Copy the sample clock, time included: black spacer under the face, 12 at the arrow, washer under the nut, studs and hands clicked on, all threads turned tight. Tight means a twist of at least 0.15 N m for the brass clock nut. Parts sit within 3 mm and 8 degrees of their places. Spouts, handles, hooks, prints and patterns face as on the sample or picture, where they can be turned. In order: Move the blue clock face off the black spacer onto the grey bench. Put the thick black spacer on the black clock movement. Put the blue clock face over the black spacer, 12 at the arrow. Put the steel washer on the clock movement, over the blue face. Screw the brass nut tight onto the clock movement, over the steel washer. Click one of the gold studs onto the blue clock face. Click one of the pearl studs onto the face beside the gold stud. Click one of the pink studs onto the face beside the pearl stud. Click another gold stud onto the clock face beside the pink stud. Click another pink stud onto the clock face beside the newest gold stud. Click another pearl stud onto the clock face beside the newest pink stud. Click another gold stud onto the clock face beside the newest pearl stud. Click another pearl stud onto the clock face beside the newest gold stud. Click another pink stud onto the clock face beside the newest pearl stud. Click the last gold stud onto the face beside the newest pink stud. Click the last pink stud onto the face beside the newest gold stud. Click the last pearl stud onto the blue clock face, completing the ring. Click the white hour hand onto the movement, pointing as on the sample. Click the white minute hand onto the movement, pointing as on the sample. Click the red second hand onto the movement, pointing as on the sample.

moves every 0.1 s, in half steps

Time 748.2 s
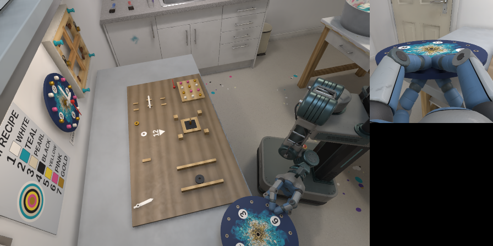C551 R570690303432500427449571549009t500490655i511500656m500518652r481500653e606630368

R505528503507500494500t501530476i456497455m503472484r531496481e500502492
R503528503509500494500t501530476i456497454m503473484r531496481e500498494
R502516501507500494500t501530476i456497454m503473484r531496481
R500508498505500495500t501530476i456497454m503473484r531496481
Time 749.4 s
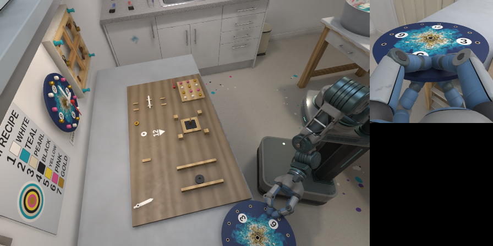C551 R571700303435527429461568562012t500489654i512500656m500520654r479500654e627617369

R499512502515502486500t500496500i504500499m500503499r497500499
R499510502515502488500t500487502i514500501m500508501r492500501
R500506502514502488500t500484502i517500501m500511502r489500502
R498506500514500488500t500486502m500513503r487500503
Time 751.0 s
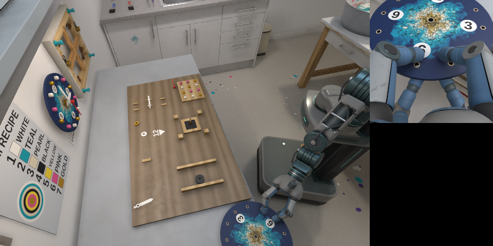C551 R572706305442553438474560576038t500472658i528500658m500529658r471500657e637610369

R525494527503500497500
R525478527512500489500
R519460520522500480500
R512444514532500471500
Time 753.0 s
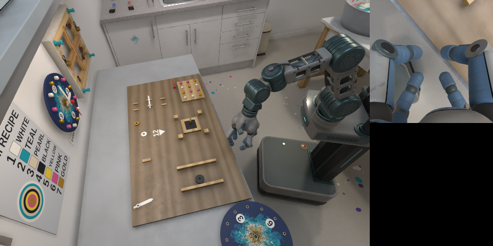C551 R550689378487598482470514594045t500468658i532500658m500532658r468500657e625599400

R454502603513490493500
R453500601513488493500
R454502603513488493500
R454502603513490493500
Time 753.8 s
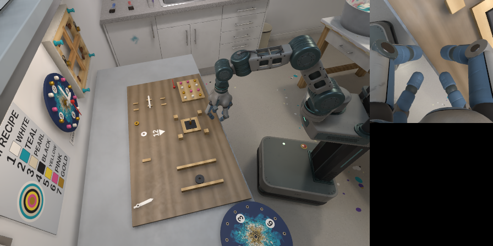C551 R532690418498600497457502590045t500468658i532500658m500532658r468500657e603607416

R477500549507496496500
R489500523504498499500
hold
R500500502
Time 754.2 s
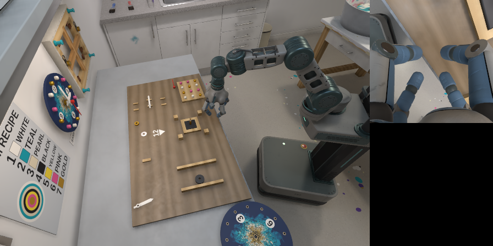C551 R529690425500600500455500589045t500468658i532500658m500532658r468500657e600609419

hold
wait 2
B501500501
B505500509
B514500522
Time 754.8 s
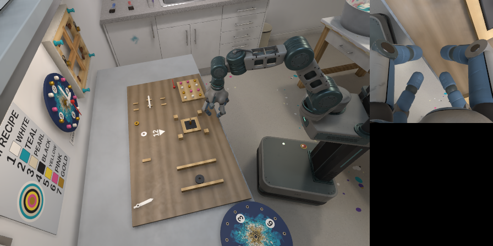C551 R529690424499600500454500589045t500468658i532500658m500532658r468500657e599609418

B523501538
R497502497 B531501551
B538502561
R500500498 B542503567
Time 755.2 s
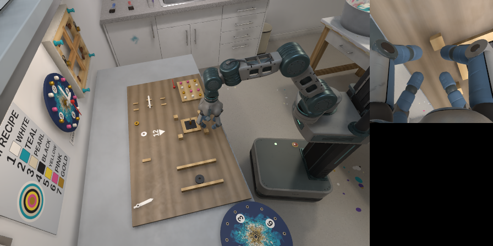C551 R519690402499600500442500581045t500468658i532500658m500532658r468500657e590609407

R500502498 B545503572
B546503571
B545503570
B541503566
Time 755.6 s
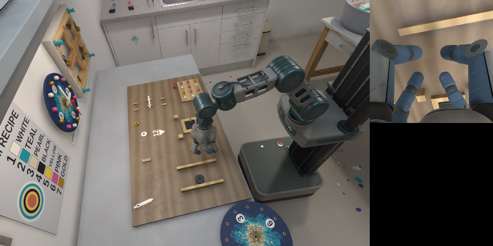C551 R510690366500600500426500567045t500468658i532500658m500532658r468500657e578609386

B536502557
B529502545
B522501532
R500498502 B513501518
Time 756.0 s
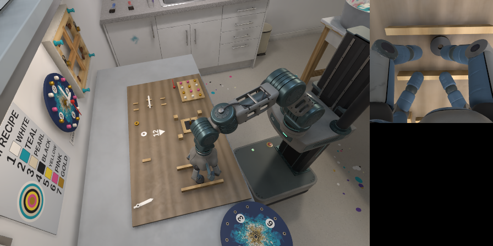C551 R509690342500600500417500555045t500468658i532500658m500532658r468500657e574609371

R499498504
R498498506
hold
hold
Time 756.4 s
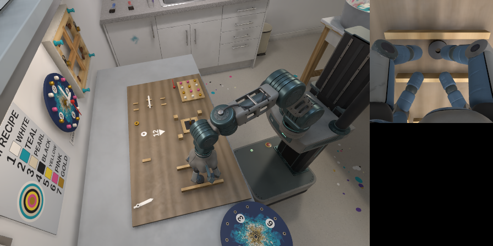C551 R509690341500600500416500554045t500468658i532500658m500532658r468500657e573609371

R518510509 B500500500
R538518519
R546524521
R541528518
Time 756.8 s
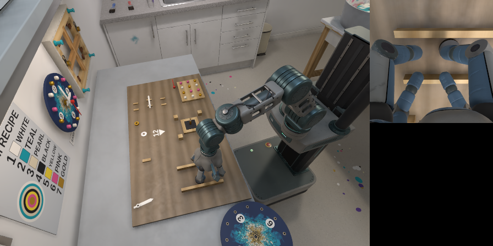C551 R515693344499600500416500554045t500468658i532500658m500532658r468500657e578606372

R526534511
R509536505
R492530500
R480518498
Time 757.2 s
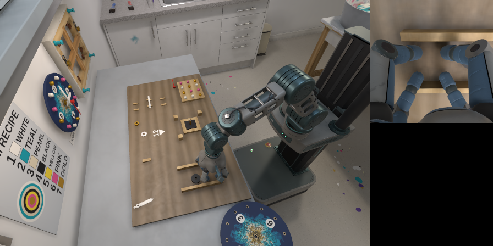C551 R517700345500600500416500554045t500468658i532500658m500532658r468500657e578606372

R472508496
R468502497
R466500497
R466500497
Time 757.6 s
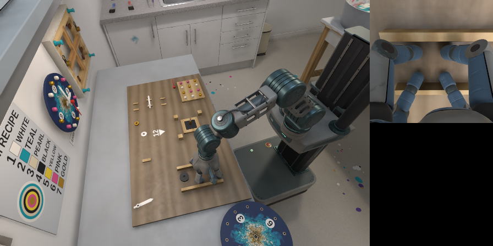C551 R512701345500600500416500554045t500468658i532500658m500532658r468500657e573609371

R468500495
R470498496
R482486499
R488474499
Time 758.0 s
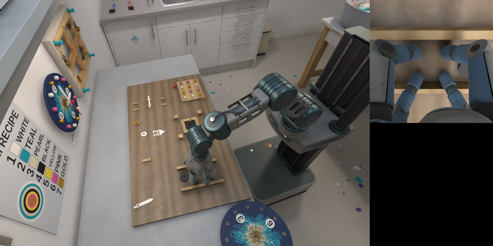C551 R505700344500600500416500554045t500468658i532500658m500532658r468500657e568612371

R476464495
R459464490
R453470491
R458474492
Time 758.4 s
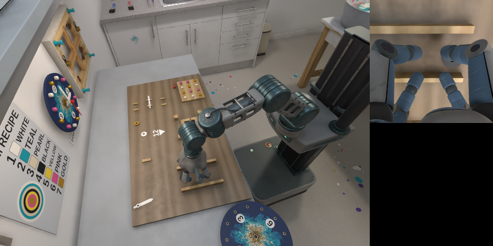C551 R498693342500600500416500554045t500468658i532500658m500532658r468500657e563615372

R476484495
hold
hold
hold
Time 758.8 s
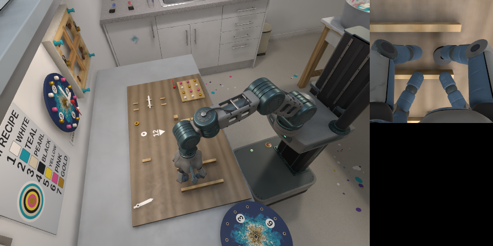C551 R495691342500600500416500554045t500468658i532500658m500532658r468500657e560617372

hold
hold
R487510501500502500500t500501500i499500500m500499500r501500500
R473522501500506500500
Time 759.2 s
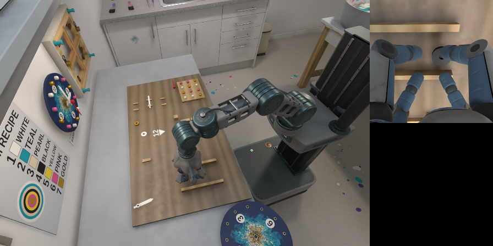C551 R494692342500600500416500555045t500468658i532500658m500532658r468500657e560618372

R468526503500506500500
R473522501500504500500
R485512500
R494506500500502500500
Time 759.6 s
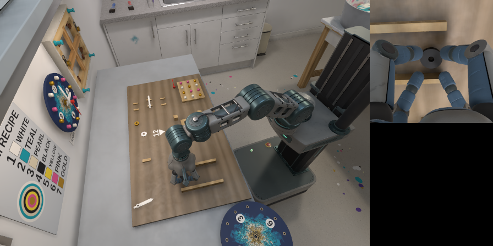C551 R489696342500600500418500558044t500469658i531500658m500531658r469500657e554623372

hold
hold
hold
R502510501
R502522501
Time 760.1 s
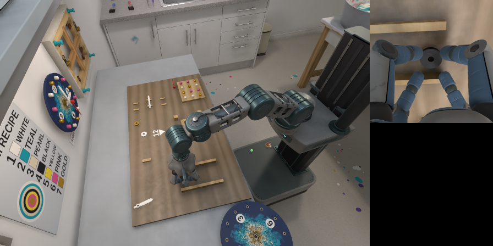C551 R489697342500600500419500558044t500469658i531500658m500531658r469500657e554623372

R500530500
R498526499
R500516500
hold
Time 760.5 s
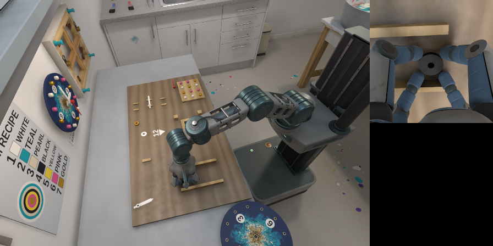C551 R489701342500600500419500558043t500469657i531500657m500531657r469500657e554624371

Rm500501500
Rt500499500
hold
R500506500
R500502500i501500500r499500500
R500498500
R499494502
hold
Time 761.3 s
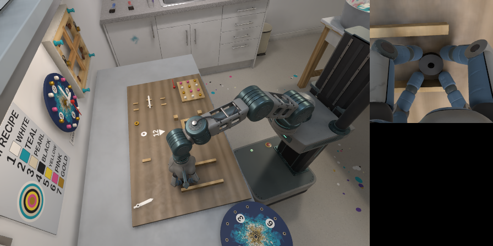C551 R489701342500600500419500558044t500468657i532500657m500531657r468500657e554624371

R500496500
R500498500t500505500i495500500m500496500r504500500
hold
Rt500505500i495500500m500495500r504500500
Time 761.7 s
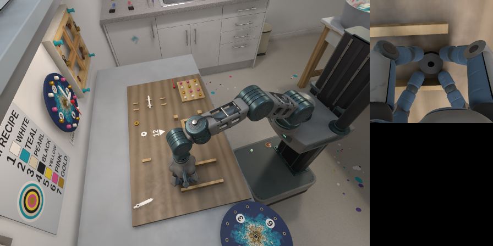C551 R489700342500600500419500558038t500472657i529500657m500529657r471500657e554624371

Rt500505500i495500500m500495500r504500500
Rt500505500i495500500m500495500r504500500
Rt500505500i495500500m500495500r504500500
Rt500499500i499500500m500501500r505500500
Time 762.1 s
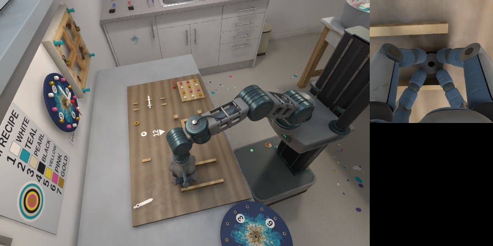C551 R489700342500600500419500558030t500476658i524500658m500525658r475500658e554624371

Rt500502499i498500499m500498499r501500500
Rt500506497i491500496m500490496r507500497
hold
Rt500505498r507500497
Rt500503499i495500498m500494498r505500498
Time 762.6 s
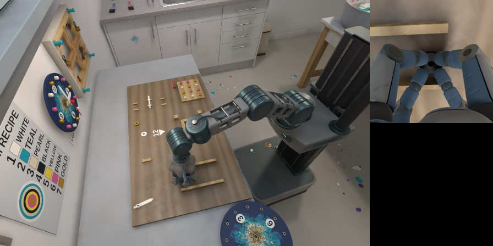C551 R489700342500600500419500558021t500480656i519500656m500520656r479500656e554624371

Rt500504498i493500497m500493497r506500497
Rt500505498i492500496m500492496r507500496
Rt500506498i491500496m500491496r508500496
Rt500507497i490500495m500490495r510500495
Ri489500495m500488495r511500495
Rt500508496i487500494m500487494r512500494
Rt500509496i486500493m500486493r513500494
R500494500i485500492m500485492r514500493
R500482500t500510495i484500491m500484491r515500492
R501464504t500511495i483500491m500483491r517500492
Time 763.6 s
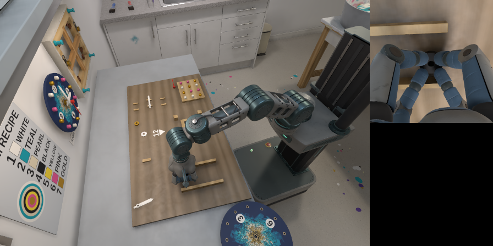C551 R489699342500600500419500558021t500480656i519500656m500520656r479500656e554624372

R503454513500502500500t500512494i482500490m500481490r518500491
R504456545500516500500t500513494i481500489m500480489r519500490
R509464579500530500500e526460534
R513470601500538500500e530458540
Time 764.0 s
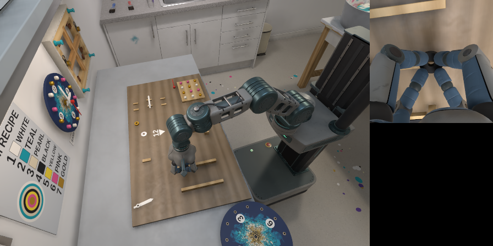C551 R490690351500600500425500567020t500480656i519500656m500520656r480500656e557617376

R514472606500540500500
R511474607501540498500
R511474609501540498500
R511474607501540498500
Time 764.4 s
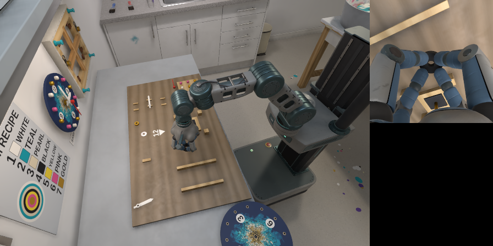C551 R492684373500600500448500585020t500480656i519500656m500520656r480500656e563609386

R514474606500538500500
R513474608502538501500
R511474607502540499500
R510476603501538498500
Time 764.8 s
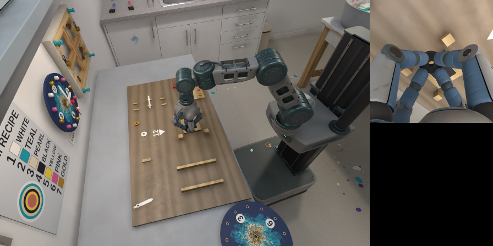C551 R495679396499600500474500597020t500480656i519500656m500520656r480500656e567604395

R510478596501536498500
R509480577500528500500
R508486554500520500500
R503494528
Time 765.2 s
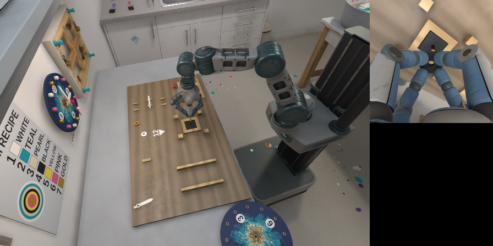C551 R497675412500600500495500600020t500480656i519500656m500520656r480500656e568602402

hold
R500500500
R501500498502500501500
hold
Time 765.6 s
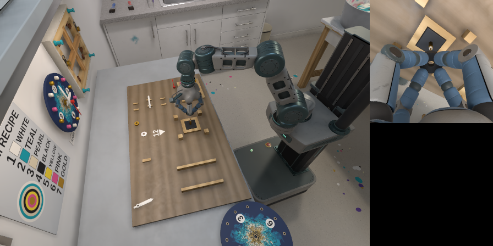C551 R497675414500600500496500600020t500480656i519500656m500520656r480500656e568602402

hold
R500500500
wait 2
R499500502
hold
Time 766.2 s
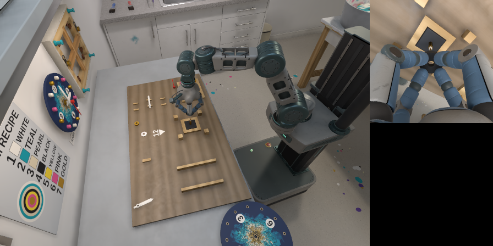C551 R497675414500600500496500600020t500480656i519500656m500520656r480500656e568602402

hold
hold
R501518498
R501536498
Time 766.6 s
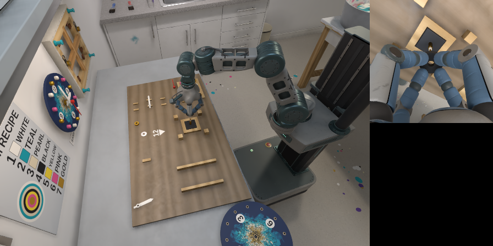C551 R497676414500600500496500600020t500480656i519500656m500520656r480500656e568603402

R501548498
R501550498
R501546498
R500536500
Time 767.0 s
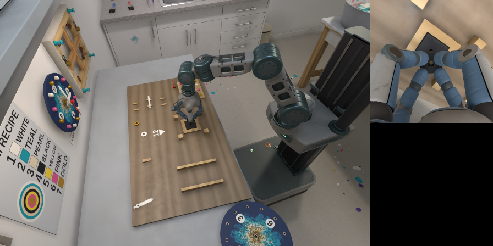C551 R497687413500600500496500600020t500480656i519500656m500520656r480500656e566604402

R499526502e495512496
R500520500
R501512498500500500500
hold
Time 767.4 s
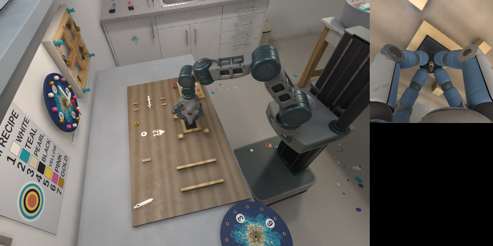C551 R497691413500600500497500600020t500480656i519500656m500520656r480500656e566606401

hold
hold
R500514500
R500526500
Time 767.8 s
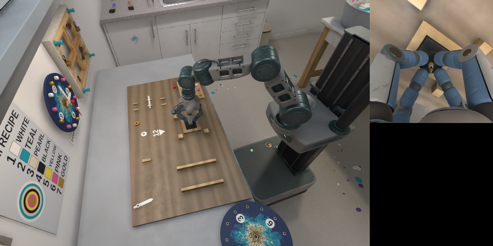C551 R497693413500600500497500600020t500480656i519500656m500520656r480500656e565606401

R500530500
R500522500
R502512501
hold
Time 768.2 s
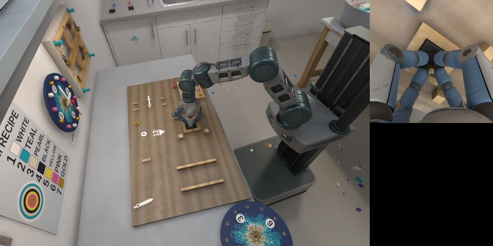C551 R497696413500600500497500600020t500480656i519500656m500520656r480500656e564607402

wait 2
Rt500507496i488500493m500487493r512500493
Rt500496500i502500499m500501499r499500499
Rt500488501i512500501m500511501r489500501
Rt500487502i514500502m500513502r488500502
Rt500487502m500514502
Rt500496501i505500501m500506501
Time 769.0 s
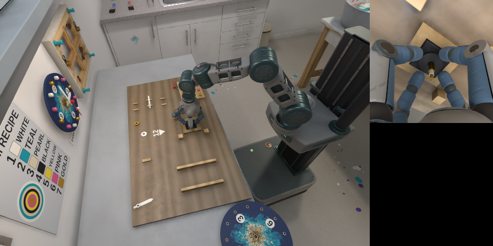C551 R497696413500600500497500600041t500469657i529500657m500529657r471500657e564607401

hold
Rt500502500m500499500
hold
R500496500
R500480500
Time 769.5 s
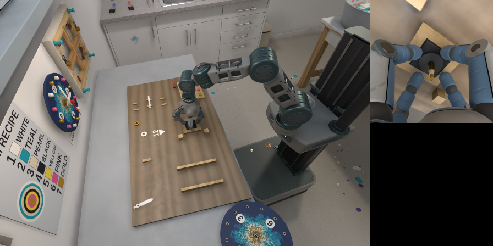C551 R497696413500600500497500600046t500468658i532500657m500532657r468500657e564607401

R500462500
R499442502
R500434500
R498440499
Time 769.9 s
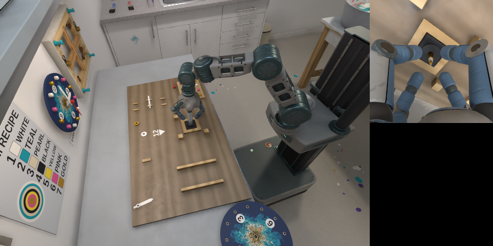C551 R497685413500600500497500600046t500468658i532500657m500532657r468500657e567605401

R500456500
R500476500
hold
R500500500
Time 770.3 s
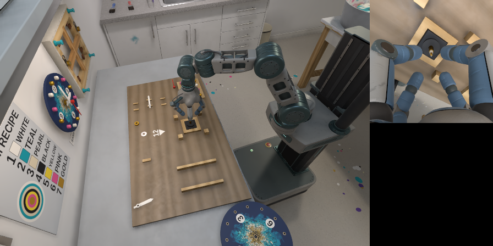C551 R497679413500600500497500600046t500468658i532500657m500532657r468500657e568603402

hold
hold
B497500500
B486500500
B472500500
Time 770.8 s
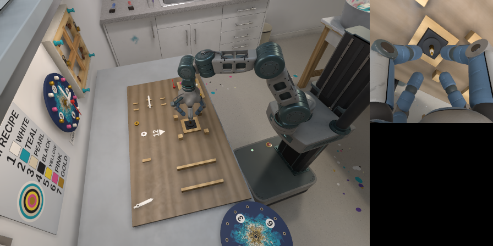C551 R498680414500600500497500600046t500468658i532500657m500532657r468500657e570603402

B459500500
B449500500
B443500500
B441500500
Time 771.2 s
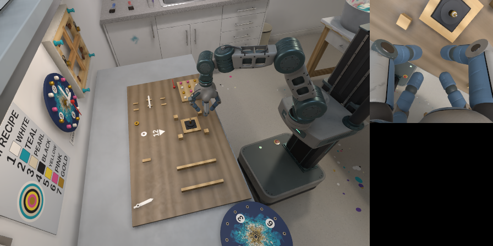C551 R519679421500600500497500600046t500468658i532500657m500532657r468500657e590603409

B444500500
B451500500
B461500500
B474500500
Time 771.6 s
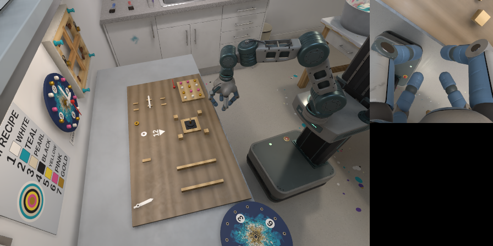C551 R538679427500600500497500600046t500468658i532500657m500532657r468500657e610603415

B488500500
hold
hold
hold
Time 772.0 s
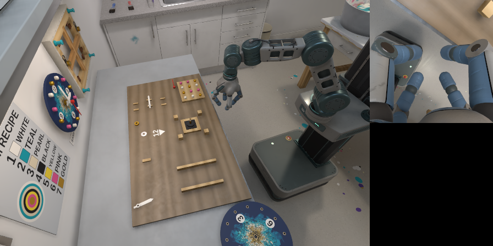C551 R542680428500600500497500600046t500468658i532500657m500532657r468500657e613603416

hold
R508500479497500503500t500503499i497500499m500497499r503500499
R517500453492500508500t500507498i490500497m500490497r510500497
R528500425486500513500t500503499i496500499m500495499r504500499
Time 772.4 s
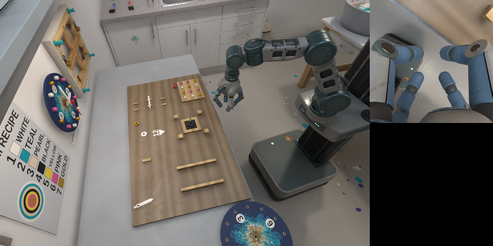C551 R543680425498600499497501600043t500469657i531500657m500531657r469500657e616602415

R534500410481500515500t500507497i489500496m500489496r511500496
R537502400480500519500t500497501i504500502m500504502r496500502
R540500397480500519500i505500502
R540500395478500519500
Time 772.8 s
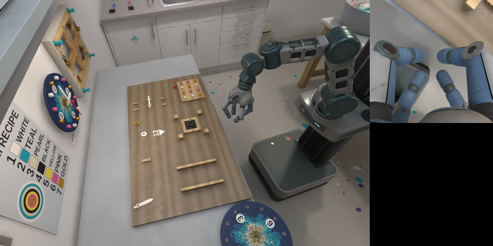C551 R551680403484598485495515599036t500471657i527500656m500527656r473500656e630597409

R538502396478500519500m500504501
R538502396479498517500
R538500396481498517500
R537502398480500519500
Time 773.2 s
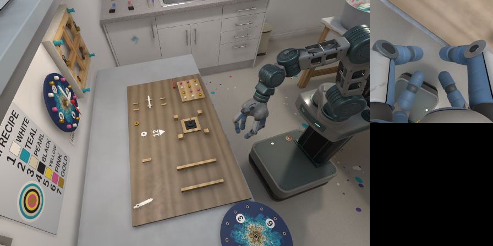C551 R559680380472591471492528596042t500470657i530500657m500530657r470500657e643594404

R540502397480500519500
R538502396480500519500
R537502398480500519500
R537502398479500517500
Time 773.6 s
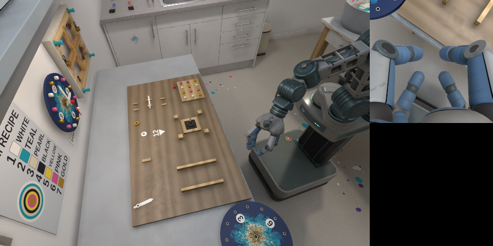C551 R566680358460581458488540591042t500470657i530500657m500531657r470500657e653593399

R538502396479498517500
R538502396480498519500
R538502396480500519500e527510470
R538502396480500519500
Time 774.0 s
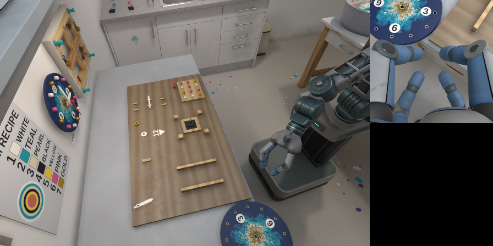C551 R574680336450568447481552584042t500470657i530500657m500531657r470500657e659594394

R535506398480500519500
R529528406482500518500
R521550419485500515500
R507576446492500508500
